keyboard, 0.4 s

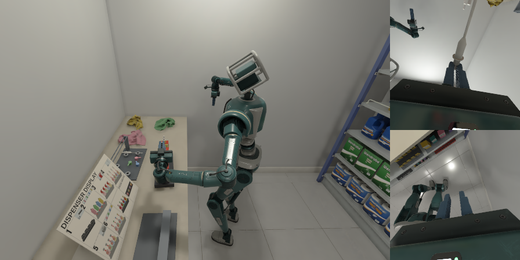R 185 602 1513, -1 100 0, 22 0 98, 22. L -161 578 840, -12 -18 98, -99 0 -12, 7. Base. Camera 883, 2 50 87, 100 -4 0

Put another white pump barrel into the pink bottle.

L> d1 f59 w1 x7
